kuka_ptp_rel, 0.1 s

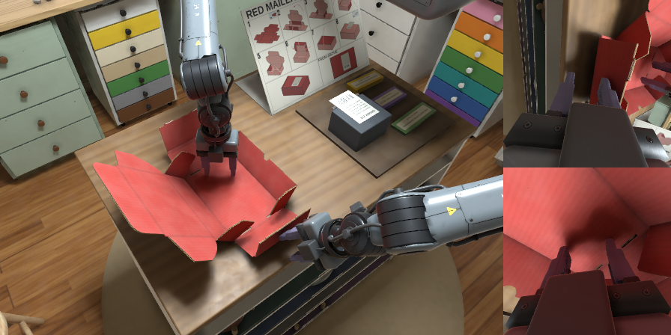R joints 74 12 -106 74 -67 -10 101, 484 -58 33, 0 0 -100, 78 -63 0, 55. L joints 54 58 -82 94 -40 5 118, 489 227 68, 20 -55 -81, -4 -83 56, 38. Torso joints 710. Base. Camera 780 481 787, -37 -51 -78, -81 59 0

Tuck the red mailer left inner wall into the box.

R: PTP_REL {A1 2.12, A2 0.99, A3 0.75, A4 2.78, A5 -1.83, A6 0.98, A7 0.73}
R: GRIP(88.8)
L: PTP_REL {A1 -0.06, A2 0.14, A3 -0.01, A4 -0.12, A5 0.03, A6 0.20, A7 -0.18}
